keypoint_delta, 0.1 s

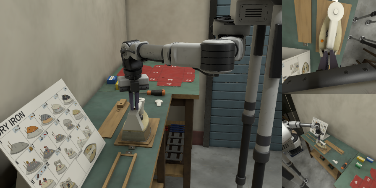R -39 460 1073, 0 100 0, 98 0 18, 8. Base. Camera 1399, -1 36 93, 100 3 0

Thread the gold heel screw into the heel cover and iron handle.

R499500500507500511496500485 B500500500
